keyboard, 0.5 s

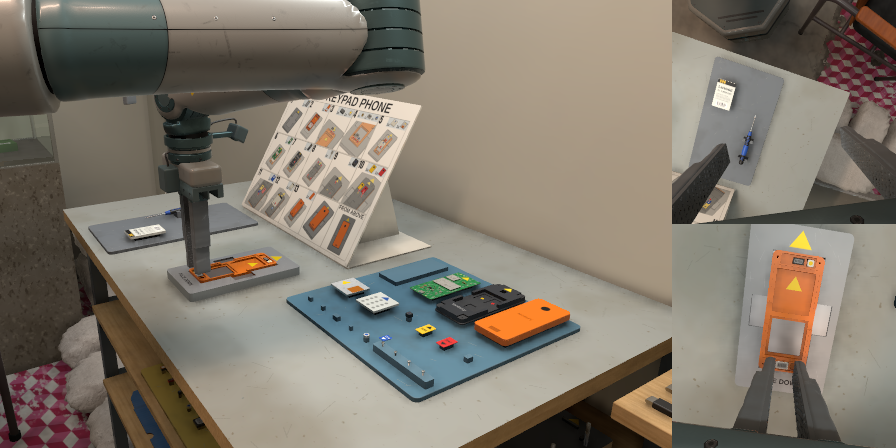R -215 361 854, 0 100 0, 55 0 -83, 21. L -454 144 1176, 0 100 0, -87 0 50, 128. Base. Camera 402, 0 33 94, 100 0 0

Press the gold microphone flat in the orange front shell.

R> f5
